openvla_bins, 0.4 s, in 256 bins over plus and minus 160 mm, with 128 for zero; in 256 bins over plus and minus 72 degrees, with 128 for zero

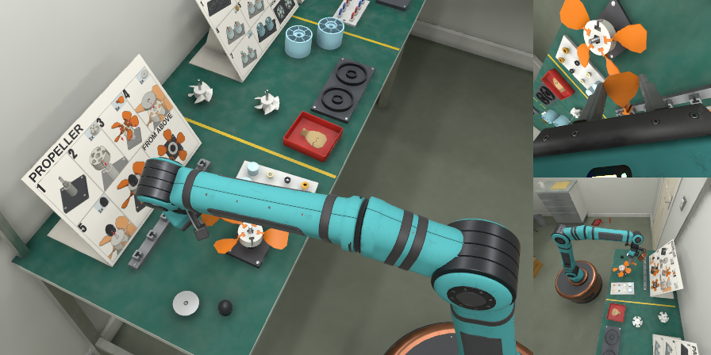R -125 82 1150, 29 31 90, -71 71 -2, 51. Camera 1920, 2 -58 -81

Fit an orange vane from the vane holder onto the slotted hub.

159 148 114 127 140 144 94
